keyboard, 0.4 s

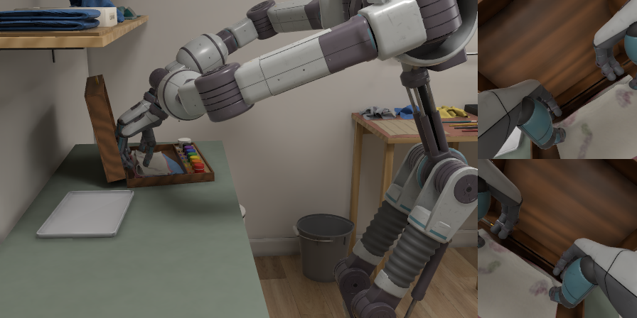R -369 501 1816, 0 100 0, -96 0 -28, 28, tips 21 34 153, 30 82 155, 6 82 154. L -323 500 1635, 0 100 0, 98 0 20, 28, tips 21 -33 153, 30 -82 154, 6 -82 155. Base. Camera 553, 0 29 96, 100 0 0

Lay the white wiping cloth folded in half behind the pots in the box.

R> d1 r22 w1 L> d2 r23 index 0 -1 0
